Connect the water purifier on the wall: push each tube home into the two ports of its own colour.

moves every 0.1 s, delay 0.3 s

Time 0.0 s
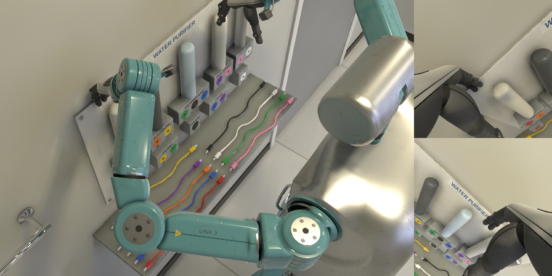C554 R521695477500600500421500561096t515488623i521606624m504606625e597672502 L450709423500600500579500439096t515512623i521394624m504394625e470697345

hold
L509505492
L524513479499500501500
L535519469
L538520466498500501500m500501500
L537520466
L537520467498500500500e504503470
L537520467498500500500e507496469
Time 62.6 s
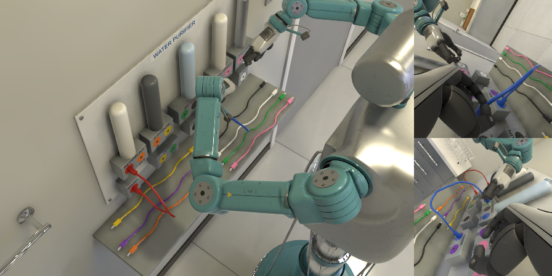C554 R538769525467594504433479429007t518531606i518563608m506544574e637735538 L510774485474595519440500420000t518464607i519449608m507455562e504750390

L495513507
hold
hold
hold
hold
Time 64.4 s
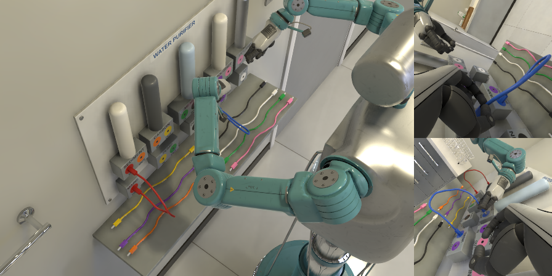C554 R538770526467594503433479429007t518531606i518563608m506544574e638735538 L506781491474594520439500421000t518464607i519449608m507455562e507752395

L496499504t500488494i502511493
Lt501487493i503512492
Lt501486492i503513491
Lt501484491i503514490
L495500503
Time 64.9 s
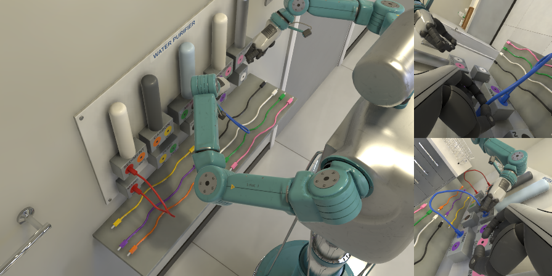C554 R539769525467594503433479429007t518531606i518563608m506544574e638735538 L505781492474595520439500421000t518464607i519449608m507455562e507751397

L492500504501499501500
L490500506501498501500
L488499507501497501500
L485499508501497502500
L485500507501497501500
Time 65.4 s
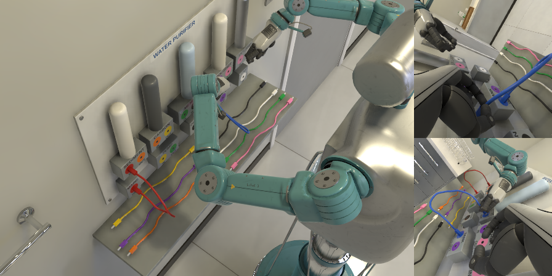C554 R539769525467594503433479429007t518531606i518563608m506544574e638735538 L505781493474594520439500420000t519464607i519450608m507455562e507751397

L485499506501497502500
hold
hold
L489499504
L494499501
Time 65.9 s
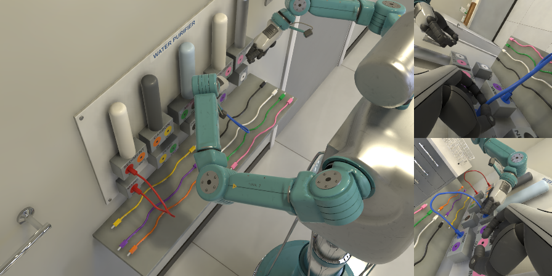C554 R539769525467594503433479429007t518531606i518563608m506544574e639735538 L504781494472594520442500418000t519464606i519450607m507455562e508751398

L499499499
L503500497
L503500497
L503500498500500499500t501486492i503513491
Lt501485491i503514490
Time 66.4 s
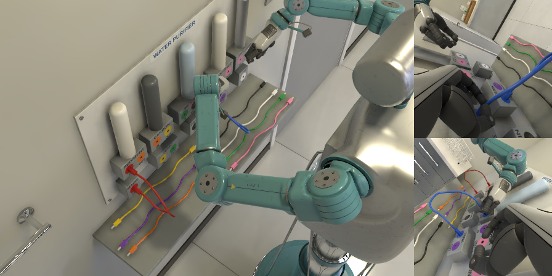C554 R538770526467594503433479429007t518531606i518563608m506544574e638735538 L504781493471594520443500418000t518464607i519449608m507455562e508751397

hold
hold
R508499493t500501499i500499499 Lt501486492i503512491m500501501
R516499488t500505498i501495498m500500498 L502500499t500493495i501503495m499501505
R520499486t500502499i500498499m501500500 L502500499t499502499i499492499m499501507
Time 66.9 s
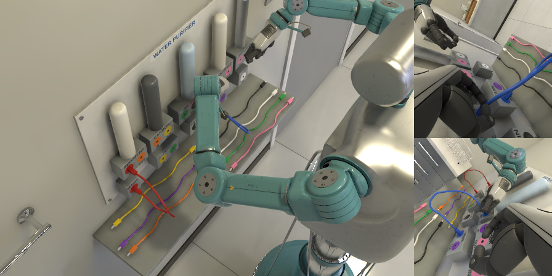C554 R538770526467594503433479429007t518531606i518563608m506544574e638735538 L505781493471594520444500417000t518464607i519449608m507455562e508752396

R519499486t501505498i501495498m500500498 L502499499t500505500i499489500m499501510
R518499485t500498501i500502501m500500501 L504495498t500506500i499489500
R518499486m500500501 L506491496t500502501i499495501m500500505
R518499486i499503502 L509488494
R518499486500500500500 L513488490t500499500
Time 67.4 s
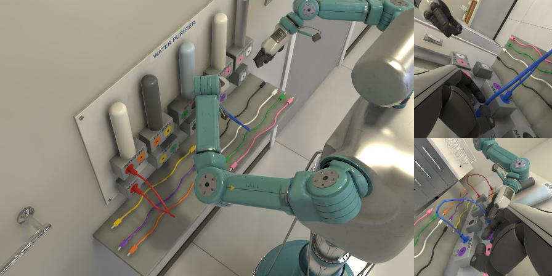C554 R546769520467594503433479429001t518535605i519559606m506544573e646734538 L505781493472594520443500418003t518467606i518441607m506456571e508751396

R519499486 L523492483
R518499486 L532496475
R518499486 L537498471
R518499486 L537498471
R518499486 L538499471
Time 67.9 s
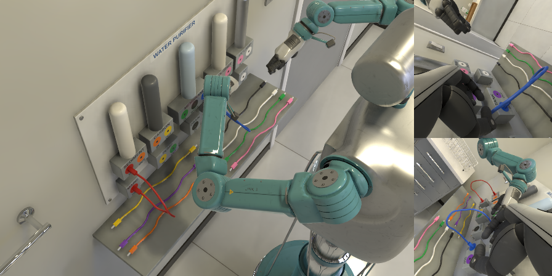C554 R556769512467594504433479429006t518532606i518562608m506544574e656731537 L513776487471594520443500418006t518468606i518438608m506456574e506752393

R518499486 L538499471
R518499486 L538499471
R517499487 L536498473
R511500492 L522499483
L508500494
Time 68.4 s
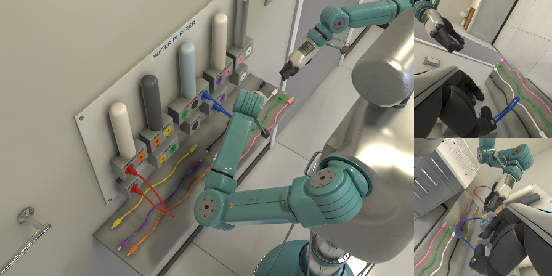C554 R565768505467594503433479429006t518532606i518562608m506544574e665727535 L533774471471594520444500417006t518468606i518438608m506456574e508758383

hold
hold
hold
B500504500
B500514500
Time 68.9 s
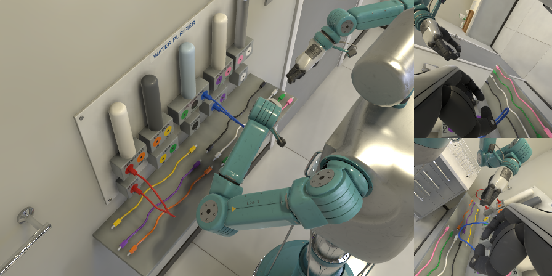C554 R569768502467594503433479429006t518532606i518562608m506544574e669725534 L541774465471594520443500417006t518468606i518438608m506456574e509760381

B499529500
L497500497 B499543500
B499553500
B499557500
R500500500 B499556500
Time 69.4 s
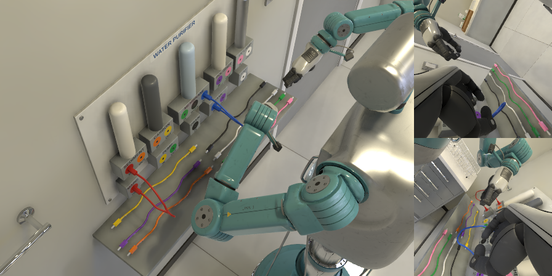C554 R565768496467594503433479429006t518532606i518562608m506544574e665725529 L536774459471594520443500418005t518468606i518438608m506456574e505760376

B499550500
B499540500
B499526500
B500511500
hold
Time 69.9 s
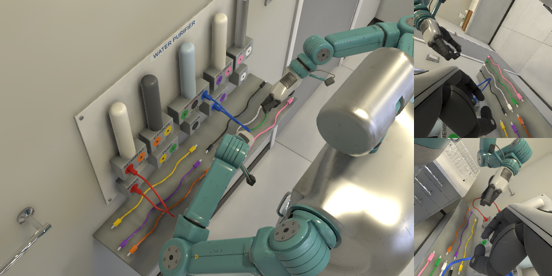C554 R546768471467594503433479429006t518532606i518562608m506544574e648725506 L518774434471594520443500418005t518468606i518438608m506456574e488760353

hold
hold
hold
hold
hold
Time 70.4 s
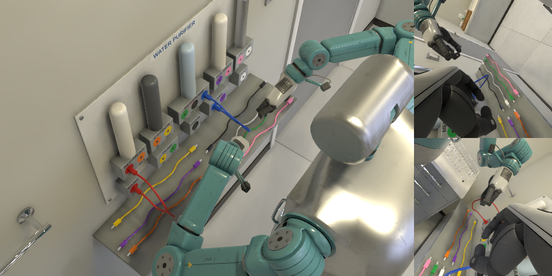C554 R544768468467594503433479429006t518532606i518562608m506544574e644725500 L516774432471594520443500418005t518468606i518438608m506456574e484760347

hold
R496516496500507499500 L491512485501494500500
R492532491500514498500 L482524469502488499500
R491538487500517497500 L477530461503485499500
R491537488500517497500 L477529462503485499500
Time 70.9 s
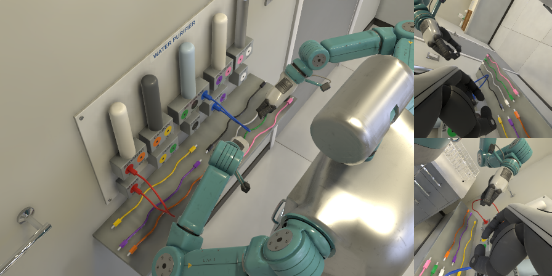C554 R544769468467594504432479430006t518532606i518562608m506544574e644725500 L516774431471594520444500417005t518468606i518438608m506456574e484760347

R492538490501517498500 L478530463502485500500
R491538491501517498500 L479530464502485500500
R491536491501517498500 L478530463502485500500
R491534491501517498500 L478529463502486499500
R491533491501517498500 L478529463502485499500
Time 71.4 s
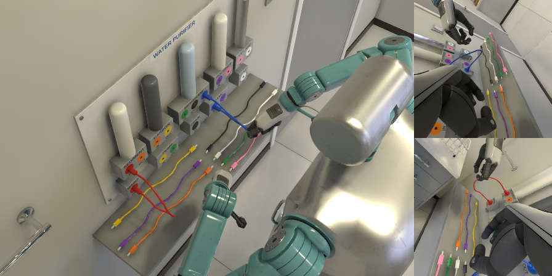C554 R540789462475596512413483453006t518532606i518562608m506544574e638737499 L504790411468593516468505405005t518468606i518438608m506456574e488763318

R492531492500517498500 L478528465502485500500
R492529493500517498500 L478527467503484500500
R492527494501517497500 L478525469503483500500
R493524494501517497500 L479523471502483499500
R493522494501517498500 L479522474502483499500
